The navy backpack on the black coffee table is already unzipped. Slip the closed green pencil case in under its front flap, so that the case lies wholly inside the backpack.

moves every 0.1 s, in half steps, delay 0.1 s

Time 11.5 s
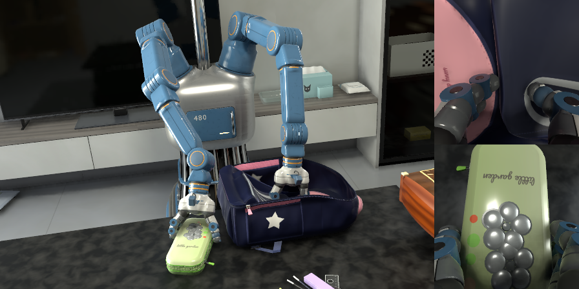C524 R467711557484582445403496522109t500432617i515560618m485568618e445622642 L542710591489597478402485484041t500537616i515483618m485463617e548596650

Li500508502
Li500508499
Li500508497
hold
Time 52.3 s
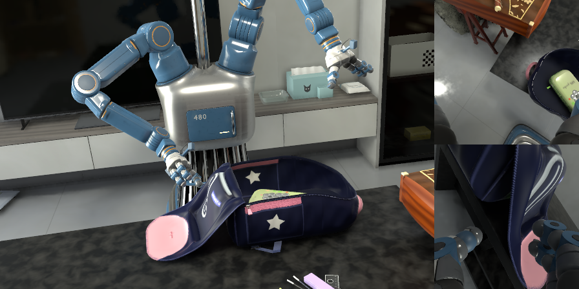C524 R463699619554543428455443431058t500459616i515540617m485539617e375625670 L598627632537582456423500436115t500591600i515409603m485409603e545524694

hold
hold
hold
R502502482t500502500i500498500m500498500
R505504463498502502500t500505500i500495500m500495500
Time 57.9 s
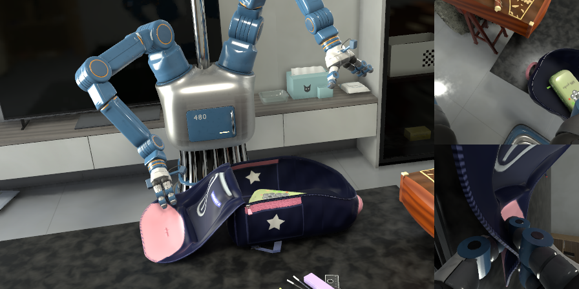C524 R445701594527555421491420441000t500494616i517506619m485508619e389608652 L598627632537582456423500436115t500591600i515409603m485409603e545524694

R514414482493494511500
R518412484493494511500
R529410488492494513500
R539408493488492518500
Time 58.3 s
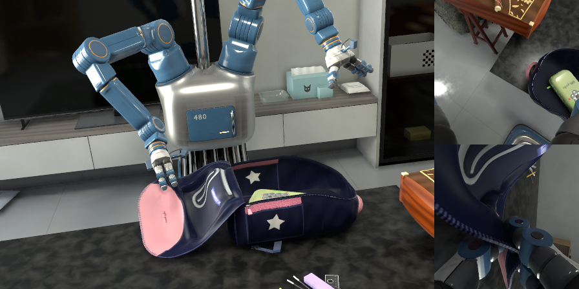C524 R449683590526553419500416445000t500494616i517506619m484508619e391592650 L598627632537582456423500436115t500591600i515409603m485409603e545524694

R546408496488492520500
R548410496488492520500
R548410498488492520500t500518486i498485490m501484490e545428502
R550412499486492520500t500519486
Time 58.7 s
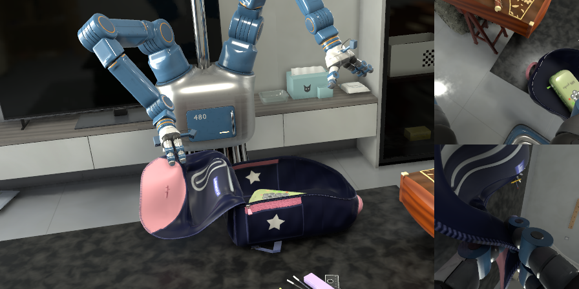C524 R458663589524550417515413453000t500494616i517506619m484508619e401573648 L598627632537582456423500436115t500591600i515409603m485409603e545524694

R563424502485490522500
R577436504483488522500
R586448507481488525500m502483490
R590454510481488525500
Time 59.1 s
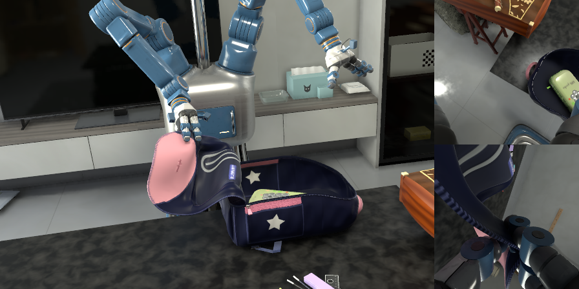C524 R472646589523544413533412465000t500496615i518506618m483508620e414561649 L598627632537582456423500436115t500591600i515409603m485409603e545524694

R592458512481486525500e574488494
R592462512479486525500e574492496
R591478514479488527500e582504493
R591494518479488527500
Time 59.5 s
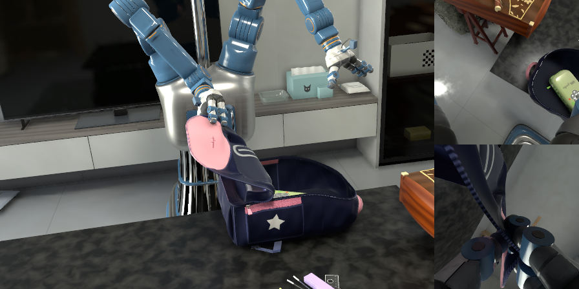C524 R492637592525535410552417482000t500496615i519506619m482508620e431557648 L598627632537582456423500436115t500591600i515409603m485409603e545524694

R589508521479488527500
R590514523479488527500
R590516525480488529500
R588520525480488529500e586538509
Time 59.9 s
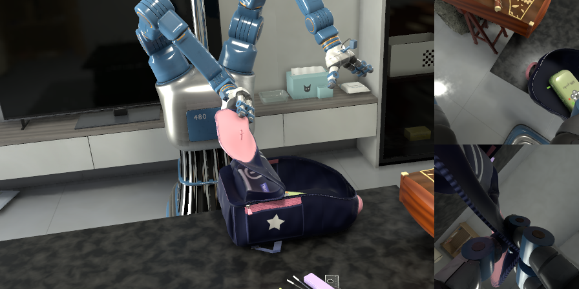C524 R512638596527526407570428500000t500497615i519506618m482508620e451562647 L598627632537582456423500436115t500591600i515409603m485409603e545524694

R580530526479490527500
R572538529481490525500
R571544531481490525500
R569546531481490525500
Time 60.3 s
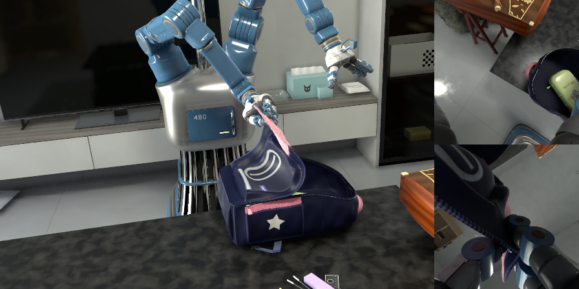C524 R530644602530517406582445516000t500497615i519506618m482508620e470571650 L598627632537582456423500436115t500591600i515409603m485409603e545524694

R560550528483492522500
R550552528484492520500
R542554527486494518500e545562522
R538554525488494516500
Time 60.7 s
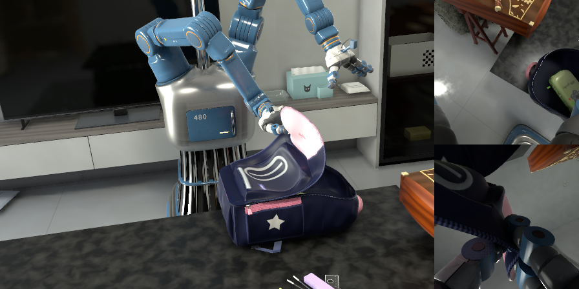C524 R543655608534510406589464528000t500497615i519505618m482508620e485584656 L598627632537582456423500436115t500591600i515409603m485409603e545524694

R531548522490494513500
R525538519491496511500
R513522510495498507500
hold
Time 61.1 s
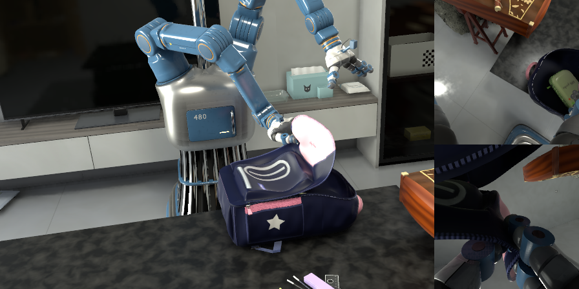C524 R550666612536506407591476533000t500497615i519505618m482508620e492595661 L598627632537582456423500436115t500591600i515409603m485409603e545524694

hold
hold
Ri497486491
Rt500510492i498491495m503488494
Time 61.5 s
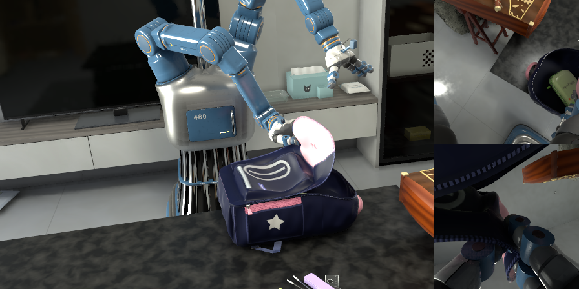C524 R551667613536506407591477534000t500497615i519505618m482508620e493596661 L598627632537582456423500436115t500591600i515409603m485409603e545524694

Rt500493500i498510502m503507500
Rt500475504i496530502m503528501
Rt500458501i495539499m503536498
Rt500457498i497537497m502536495
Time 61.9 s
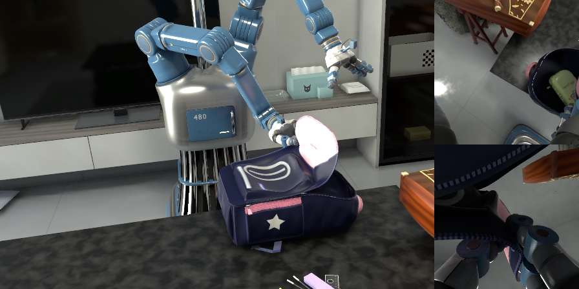C524 R551667613536506407591477534000t500490616i518512620m483514621e493596661 L598627632537582456423500436115t500591600i515409603m485409603e545524694

Rt500475497i499524497m501523496
Rt500487498
hold
Rt500498500m500502500
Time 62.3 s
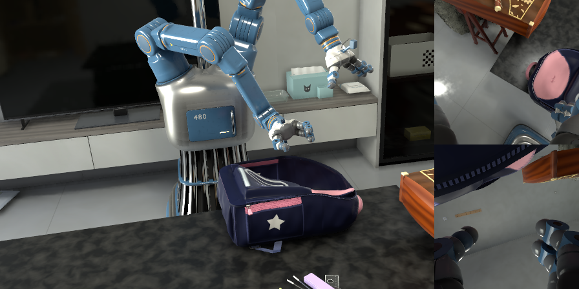C524 R551667613536506407591477534069t500453616i516545618m485545617e493596661 L598627632537582456423500436115t500591600i515409603m485409603e545524694

hold
hold
hold
R496496513
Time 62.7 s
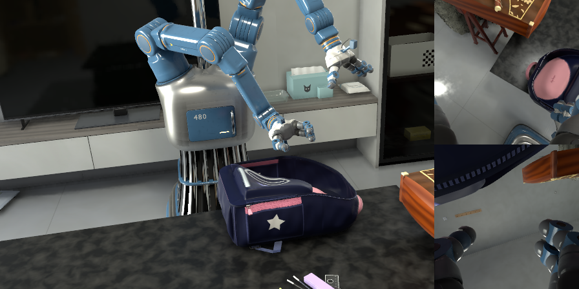C524 R551667613536506407591477534073t500451616i516547618m485547617e493596661 L598627632537582456423500436115t500591600i515409603m485409603e545524694

R488492530
R482486545
R474482552502500498500
R461468541505498491500
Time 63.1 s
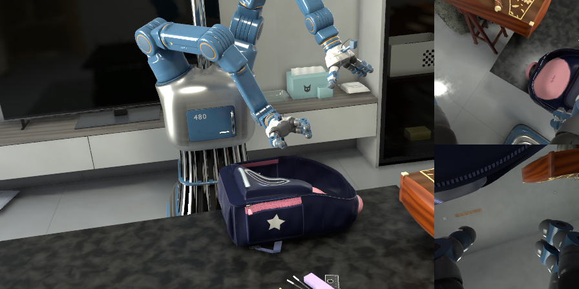C524 R548665619537506407591477534073t500451616i516547618m485547617e493593662 L598627632537582456423500436115t500591600i515409603m485409603e545524694

R444448519508494481500e460446471
R432434503511494474500e438434460
R427428495512494472500
R427424493512492472500
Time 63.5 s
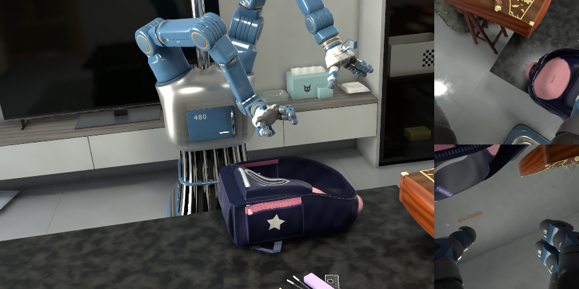C524 R537655624540507409586464535073t500451616i516547618m485547617e486582657 L598627632537582456423500436115t500591600i515409603m485409603e545524694

R427426493512492472500
R430432493511494472500
R441442494509494477500
R461460495506496485500
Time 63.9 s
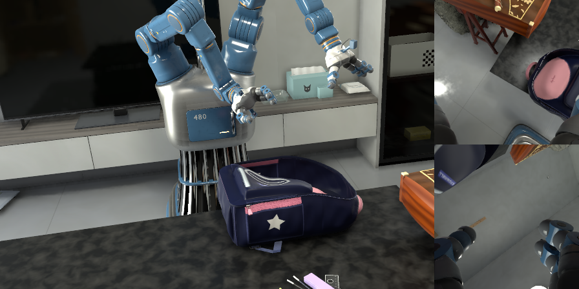C524 R521640623547507412575444535073t500451616i516547618m485547617e469566651 L598627632537582456423500436115t500591600i515409603m485409603e545524694

R484482498
hold
hold
hold
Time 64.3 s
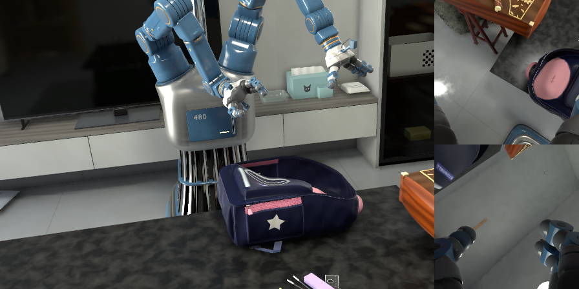C524 R516634623549506413570438535073t500451616i516547618m485547617e463561651 L598627632537582456423500436115t500591600i515409603m485409603e545524694

hold
hold
hold
hold
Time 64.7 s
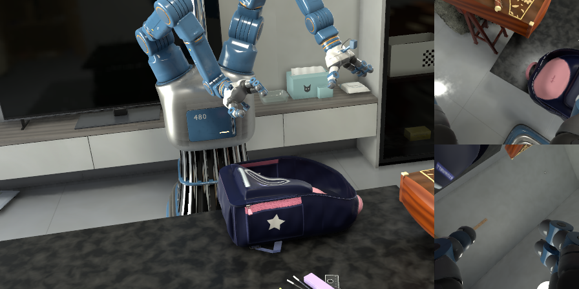C524 R516634623549506413570438535073t500451616i516547618m485547617e463561651 L598627632537582456423500436115t500591600i515409603m485409603e545524694

hold
hold
hold
hold
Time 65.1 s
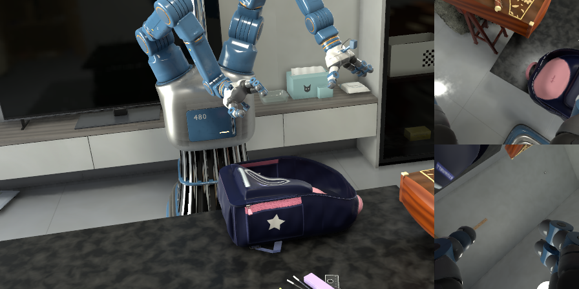C524 R516634623549506413570438535073t500451616i516547618m485547617e463561651 L598627632537582456423500436115t500591600i515409603m485409603e545524694

done
